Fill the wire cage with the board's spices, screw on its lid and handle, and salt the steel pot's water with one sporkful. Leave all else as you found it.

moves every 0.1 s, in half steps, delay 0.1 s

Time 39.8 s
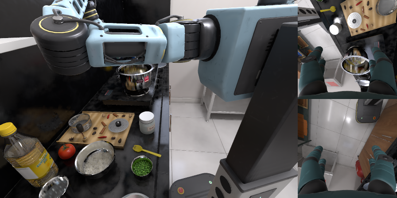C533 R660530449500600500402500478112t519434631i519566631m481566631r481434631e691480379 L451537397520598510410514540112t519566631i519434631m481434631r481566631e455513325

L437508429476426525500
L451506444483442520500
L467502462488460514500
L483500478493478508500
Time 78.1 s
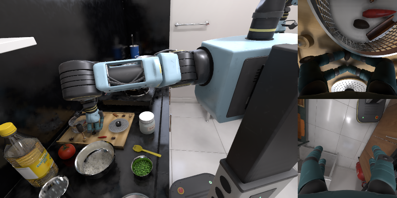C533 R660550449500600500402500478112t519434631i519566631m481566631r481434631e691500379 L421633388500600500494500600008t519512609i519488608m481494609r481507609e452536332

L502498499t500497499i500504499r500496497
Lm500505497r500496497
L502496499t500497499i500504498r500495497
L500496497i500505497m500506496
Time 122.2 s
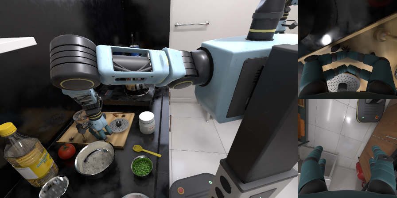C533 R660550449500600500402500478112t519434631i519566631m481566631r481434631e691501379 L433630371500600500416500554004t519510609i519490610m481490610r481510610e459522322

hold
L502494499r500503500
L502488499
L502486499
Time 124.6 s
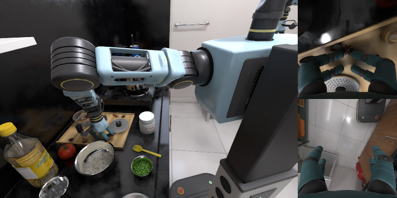C533 R660550449500600500402500478112t519434631i519566631m481566631r481434631e691501379 L433634371500600500412500548011t519514610i519487610m481486609r481515609e457524323

Lt500501499m500505500r500495500
Lm500505500r500495500
Lm500505500r500495500
Lm500505500r500495500
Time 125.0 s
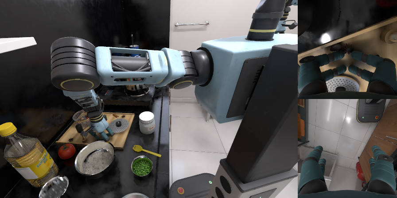C533 R660550449500600500402500478112t519434631i519566631m481566631r481434631e691501379 L433634371500600500412500548012t519515609i519487609m481491609r481509609e457524323

Lt500499500i500502500m500501499r500499499
Lt500497499i500505498m500503497r500497497
Lt500495500i500505500m500503499r500497499
Lt500497500i500505500
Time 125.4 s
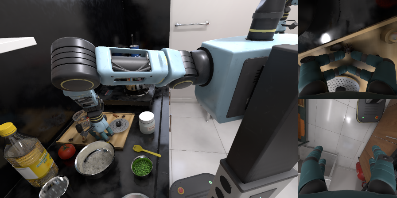C533 R660550449500600500402500478112t519434631i519566631m481566631r481434631e691501379 L433634371500600500412500548009t519513609i519489608m481494609r481507609e457524323

Lt500501500
Li500505500
Lt500499500i500500499m500502499r500498499
Lt500496499i500502498m500504497r500496497
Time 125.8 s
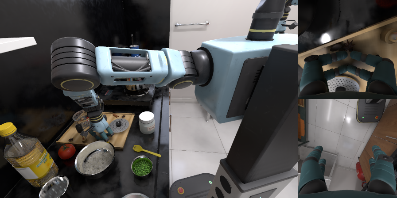C533 R660550449500600500402500478112t519434631i519566631m481566631r481434631e691501379 L433634371500600500412500548004t519513609i519493609m481494610r481507610e457524323

Lt500496500i500503500m500502499r500498499
L502498499t500495500i500503501
L502492499t500496501
L502484499t500495500
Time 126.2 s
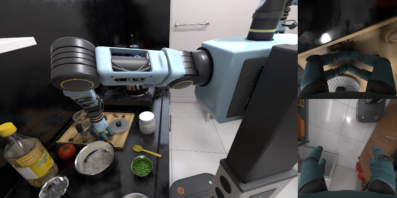C533 R660550449500600500402500478112t519434631i519566631m481566631r481434631e691501379 L433634371500600500412500548000t519508609i519495609m481494610r481507610e458524323

L500480500t500499498i500503498m500504497r500496497
L499480498t500497497i500506496m500507495r500493495
L502486499t500496496i500509494m500509494r500491494
Li500508495r500491494
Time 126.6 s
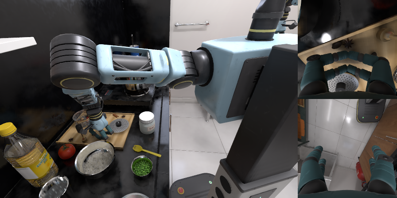C533 R660550449500600500402500478112t519434631i519566631m481566631r481434631e691501379 L433630371500600500412500548000t519507609i519496609m481494610r481506610e458522322

Li500507495m500508494
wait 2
Lt500498497i500504496m500506495r500494495
Lt500506499i500493499m500495498r500505498
Lt500513501i500482501m500483500r500516500
Lt500516501i500481501m500481500r500520500
L499494498t500513501i500484501m500484501
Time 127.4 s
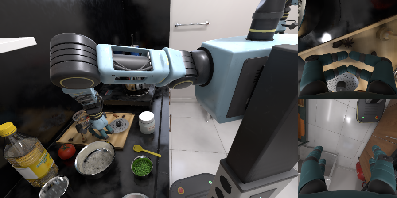C533 R660550449500600500402500478112t519434631i519566631m481566631r481434631e691501379 L433630371500600500412500548006t519513608i519491608m481490609r481510609e459522322

L499490498r500509500
L499490498r500503500
L502494499
hold
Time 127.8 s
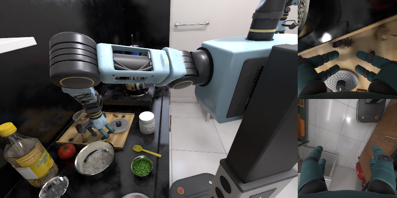C533 R660550449500600500402500478112t519434631i519566631m481566631r481434631e691501379 L433629371500600500412500548033t519525609i519475609m481475610r481525610e459521321

Lt500499500m500501500r500499500
hold
L502496499
L502480499
L500458500500498500500
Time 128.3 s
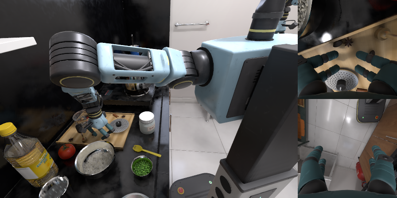C533 R660550449500600500402500478112t519434631i519566631m481566631r481434631e691501379 L433628371500600500412500548033t519524609i519475609m481475610r481525610e459521321

L494432505500492500500t500501500
L485418514500480500500t500500499
L467428530500456500500t500498499i500503499m500503499r500497499e504498495
L449454545502434499500t500498500i500503500m500502500r500498500
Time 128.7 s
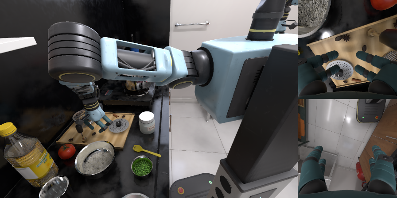C533 R660550449500600500402500478112t519434631i519566631m481566631r481434631e691501379 L432616372500600500409500541033t519524609i519475609m481475610r481524609e462517318

L437490557502420499500t500498500i500503499m500503499r500497499
L439524555500420500500t500500501i500501500m500501500r500499500
L455558541500440500500
L475576524501464502500
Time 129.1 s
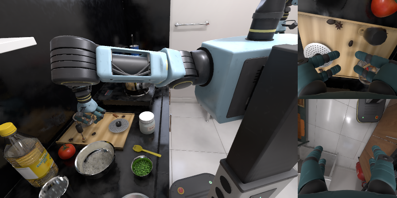C533 R660550449500600500402500478112t519434631i519566631m481566631r481434631e691501379 L421615382501600500400501494029t519523609i519478609m481478609r481522609e458522324

L492574509
L497558500
L500532497t500499500
hold
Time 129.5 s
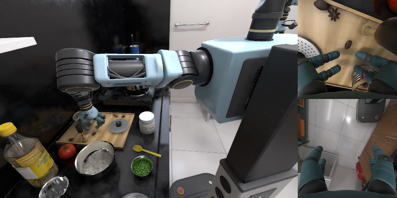C533 R660550449500600500402500478112t519434631i519566631m481566631r481434631e691501379 L418628384501600500401501484029t519523609i519477609m481478609r481522609e454530331

hold
hold
L502474499
L502446499
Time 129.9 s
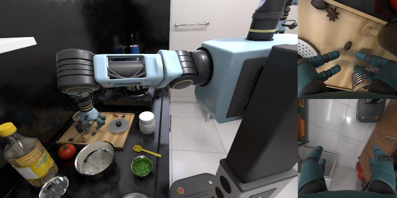C533 R660550449500600500402500478112t519434631i519566631m481566631r481434631e691501379 L418628384500600500401500484028t519522609i519477609m481478609r481522609e453530331

L500412497
L500392497500504500500t500499500m500501500e518470467
L500402497500524500500i500501500r500499500e517476470
L502428496500548500500
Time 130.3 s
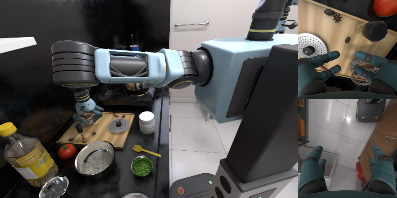C533 R660550449500600500402500478112t519434631i519566631m481566631r481434631e690501379 L418612384500600501401500486028t519522609i519477609m481478609r481522609e456525327

L502460496499574498500
L500482497499590498500i500501500
L500496497499600498500
L502500496500602500500
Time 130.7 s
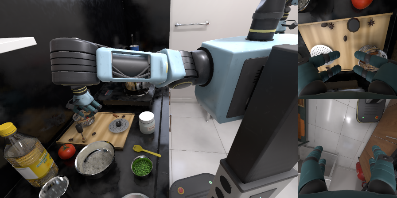C533 R660550449500600500402500478112t519434631i519566631m481566631r481434631e691501379 L418605384500600500405500532026t519521609i519478609m481479609r481521609e458523324

L502500496500602500500
L502498496501602502500
L502498496500604500500e501506494
L502498496500604500500
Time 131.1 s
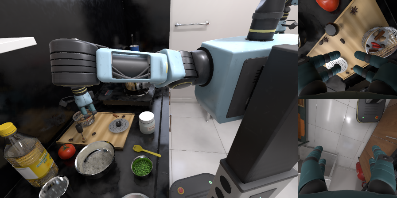C533 R660550449500600500402500478112t519434631i519566631m481566631r481434631e691501379 L418605383500600500445500583026t519521609i519479609m481479609r481521609e458523323

L502500496500604500500
L502498496500602500500
L502498496500602500500
L502498496500602500500e501508494
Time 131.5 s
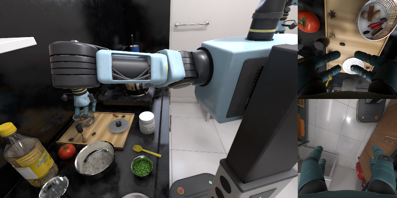C533 R660550449500600500402500478112t519434631i519566631m481566631r481434631e691501379 L419605383500600500507500600026t519521609i519479609m481479609r481521609e458524323

L502500496501604502500
L502500496501604502500
L502498496500604500500
L502498496500602500500
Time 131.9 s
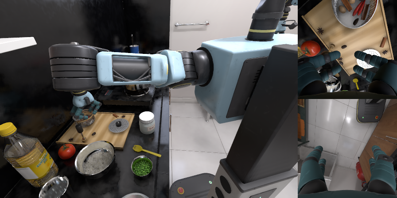C533 R660550449500600500402500478112t519434631i519566631m481566631r481434631e691501379 L419605382500600500567500574026t519521609i519479609m481479609r481521609e458525322

L502500496500602500500
L502504496500600500500
L502524496500586500500e497512500
L502550496500566500500
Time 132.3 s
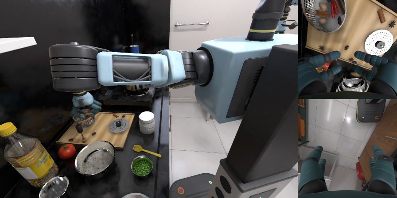C533 R660550449500600500402500478112t519434631i519566631m481566631r481434631e691501379 L419606382500600500598500519026t519521609i519479609m481479609r481521609e458525321

L500582497500540500500
L500600497
L502594499
L502572499
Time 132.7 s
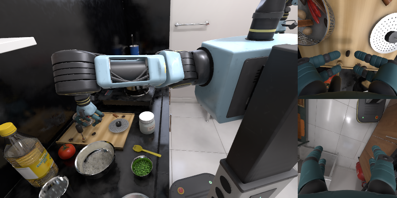C533 R660550449500600500402500478112t519434631i519566631m481566631r481434631e691501379 L419621382500600500600500495026t519521609i519479609m481479609r481521609e456529325

L503540498
L502516496
hold
hold
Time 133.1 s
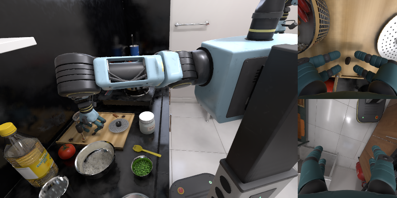C533 R660550449500600500402500478112t519434631i519566631m481566631r481434631e691501379 L419629381500600500600500495026t519521609i519479609m481479609r481521609e454531328

L502498499
L501500502500498500500
L499506506502490499500
L498514511502480499500
L499522508500482500500
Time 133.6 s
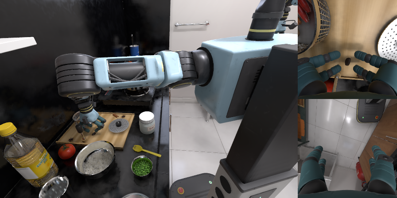C533 R660550449500600500402500478112t519434631i519566631m481566631r481434631e691501379 L419629382500600500600500499026t519521609i519479609m481479609r481521609e454532328

L501526504500490500500
L501518502
hold
hold
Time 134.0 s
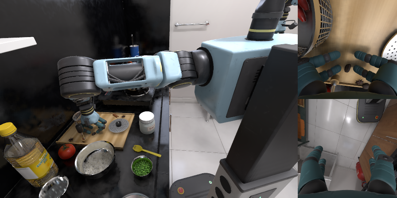C533 R660550449500600500402500478112t519434631i519566631m481566631r481434631e691501379 L419633383500600500600499506026t519521609i519479609m481479609r481521609e453534331

hold
Lt500495500i500505500m500505500r500495500
L500500497
Lt500495500i500505500m500505500r500495500
Lt500495500i500505500m500505500r500495500
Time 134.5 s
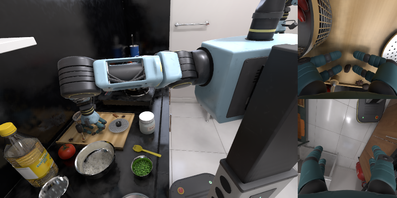C533 R660550449500600500402500478112t519434631i519566631m481566631r481434631e691501379 L419633383500600500600500506020t519518609i519482609m481482609r481518609e453534331

Lt500495500i500505500m500505500r500495500
L502498499t500495500i500505500m500505500r500495500
Lt500495500i500505500m500505500r500495500
Lt500495500i500505500m500505500r500495500
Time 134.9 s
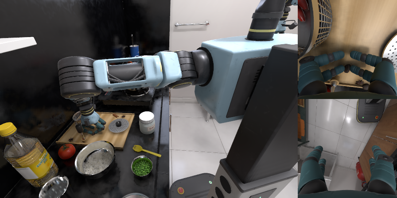C533 R660550449500600500402500478112t519434631i519566631m481566631r481434631e691501379 L419634383500600500600500506008t519512609i519487609m481487609r481513609e453534331

Lt500495500i500505500m500500499r500501500
Lt500495499i500505500m500499499r500501499
Lt500498499i500503500m500501499r500499499
L502498499t500499498i500502498m500505498r500495498
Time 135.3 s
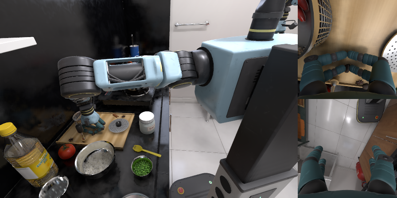C533 R660550449500600500402500478112t519434631i519566631m481566631r481434631e691501379 L419633383500600500600500506000t519506609i519492609m481488609r481512609e453534331

L502496499i500501498m500504498r500496498
Lt500499499m500504499r500496499
L500496497i500501499r500497499
L500496497
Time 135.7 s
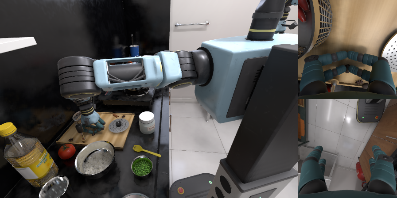C533 R660550449500600500402500478112t519434631i519566631m481566631r481434631e691501379 L419633383500600500600500506000t519506608i519493608m481490609r481510609e453534331

L502490499
L502480499
L502478499r500498499
Li500502499m500501499
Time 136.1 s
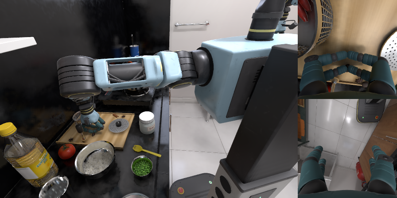C533 R660550449500600500402500478112t519434631i519566631m481566631r481434631e691501379 L419631383500600500600500506000t519506609i519493608m481492608r481508608e453533330

Lt500498499
hold
hold
Lt500501500i500500499m500499500r500501500
Lt500507501i500495501m500494501r500506501
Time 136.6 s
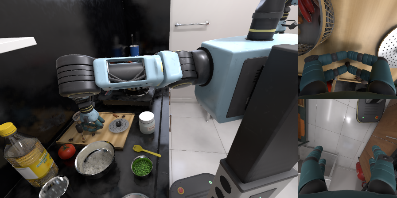C533 R660550449500600500402500478112t519434631i519566631m481566631r481434631e691501379 L419630383500600500600500506000t519506609i519493608m481493608r481507608e453533330

Lt500513501i500488501m500488501r500512501
L502498499t500514500i500487501m500487501r500513501
L502494499
L502490499m500495500
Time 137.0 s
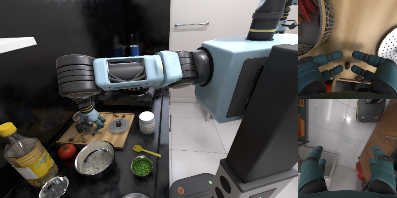C533 R660550449500600500402500478112t519434631i519566631m481566631r481434631e691501379 L419630383500600500600500506020t519519609i519482609m481482609r481518609e453533330

L500490497r500502500
hold
hold
hold
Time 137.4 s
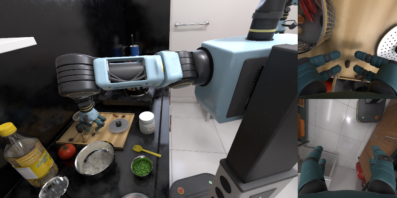C533 R660550449500600500402500478112t519434631i519566631m481566631r481434631e691501379 L419628383500600500600500506026t519521609i519479609m481479609r481521609e454532329

L500508497500502500500i500501500m500501500r500499500
L500518497500506500500t500498499i500504498m500504498r500496498
L502524496t500499500i500501500m500501500r500499500
L500524497t500497499i500504498m500504498r500496498
L500516497t500499501i500499501m500500501r500500501
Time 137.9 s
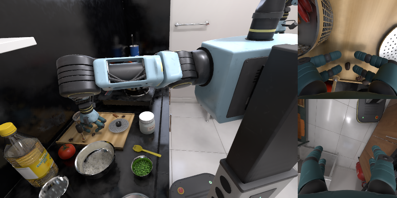C533 R660550449500600500402500478112t519434631i519566631m481566631r481434631e691501379 L419631383501600500600499503023t519520608i519481609m481481608r481519608e453533330

hold
hold
Li500499500
Lt500495500i500505500m500505500r500495500
hold
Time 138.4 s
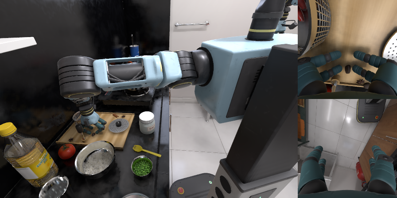C533 R660550449500600500402500478112t519434631i519566631m481566631r481434631e691501379 L419633383500600500600500503023t519519609i519480609m481481609r481519609e453534331

Lt500495500i500505500m500505500r500495500
Lt500495500i500505500m500505500r500495500
Lt500495500i500505500m500505500r500495500
Lt500495500i500505500m500505500r500495500
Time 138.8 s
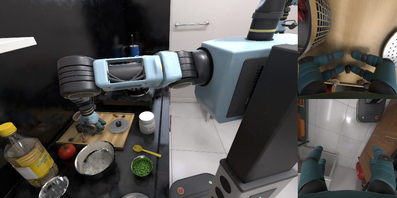C533 R660550449500600500402500478112t519434631i519566631m481566631r481434631e691501379 L418633383500600500600500503011t519514609i519486609m481486609r481514609e453534331

Lt500495500i500505500m500505500r500495500
Lt500495500i500505500m500501500r500497500
Lt500495500i500505500m500499500r500500499
Lt500500499i500501499m500502498r500498498
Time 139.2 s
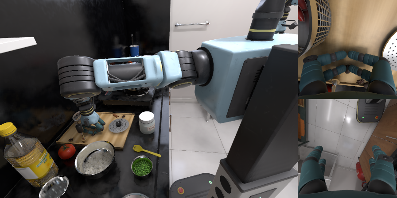C533 R660550449500600500402500478112t519434631i519566631m481566631r481434631e691501379 L419633383500600500600500503000t519507609i519492609m481490610r481510610e453534331

Lt500499498i500503497m500505497r500495497
L502498499t500500498i500501498m500504498r500497498
L502496499t500498498i500503497m500505497r500495497
Lt500500499i500501499m500504498r500497498
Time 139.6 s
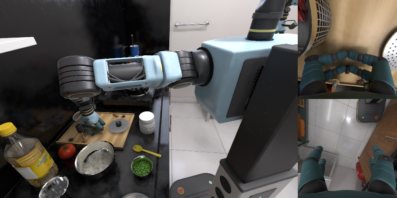C533 R660550449500600500402500478112t519434631i519566631m481566631r481434631e691501379 L419633383500600500600500503000t519506608i519493608m481490609r481510609e453534331

L502494499
hold
L502490499t500499500
L500480497
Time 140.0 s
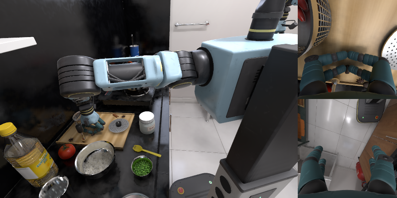C533 R660550449500600500402500478112t519434631i519566631m481566631r481434631e691501379 L419633383500600500600500503000t519507608i519493608m481490610r481510609e453533331

L500478497
hold
L502494499
hold
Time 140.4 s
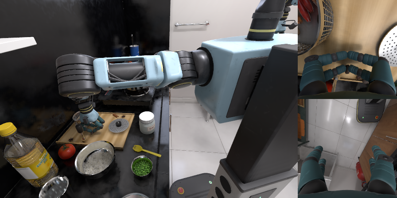C533 R660550449500600500402500478112t519434631i519566631m481566631r481434631e691501379 L419630383500600500600500503000t519507608i519493608m481490610r481510609e454532329

hold
hold
L498478501
L492454506500496500500
L474438522500488500500
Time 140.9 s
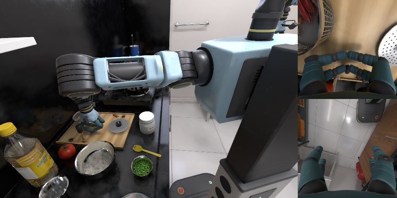C533 R660550449500600500402500478112t519434631i519566631m481566631r481434631e691501379 L418629383500600500600500503000t519507608i519493608m481490610r481510609e454532329

L451438539500478500500
L429456558501470502500
L415478571501466502500
L412496573500464503500
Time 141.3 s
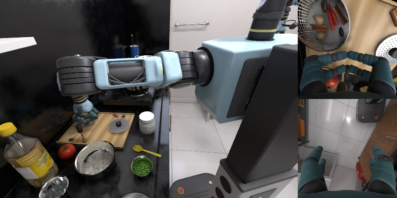C533 R660550449500600500402500478112t519434631i519566631m481566631r481434631e691501379 L410618389500600500599500515000t519507608i519493608m481490610r481510609e452534333

L419506568498466501500
L443522547498476501500
L470532527500486503500m500503498
L487526510t500502500i500498500m500501498r500499499
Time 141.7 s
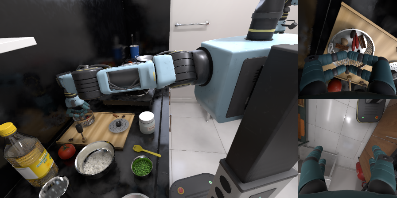C533 R660550449500600500402500478112t519434631i519566631m481566631r481434631e691501379 L396619401502600500594499535000t519507608i519493608m481490610r481510609e450546351

Lt500507501i500494501m500497499r500504500
Lt500509501i500491501m500494500r500507500
Lt500508501m500494500r500507500
hold
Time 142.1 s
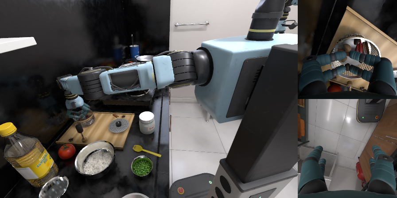C533 R660550449500600500402500478112t519434631i519566631m481566631r481434631e691501379 L394622403500600500593500537007t519512609i519488609m481488609r481512609e451549355

Lt500502500r500502500
hold
hold
hold
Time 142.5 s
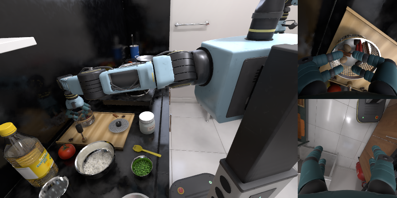C533 R660550449500600500402500478112t519434631i519566631m481566631r481434631e691501379 L394623403500600500593500537017t519517610i519484609m481484609r481517609e451549355

hold
hold
hold
hold
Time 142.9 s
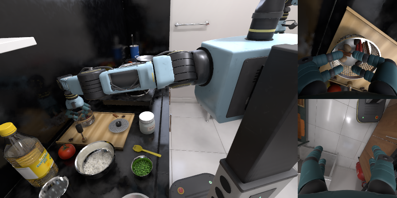C533 R660550449500600500402500478112t519434631i519566631m481566631r481434631e691501379 L394623403500600500593500537017t519517609i519484609m481484609r481517609e451549355

L500480490t500495500i500505500m500505500r500495500
L498466477
L495466446500498500500t500495500i500505500m500505500r500495500
L492480416500496500500t500499499i500502499m500502499r500498499
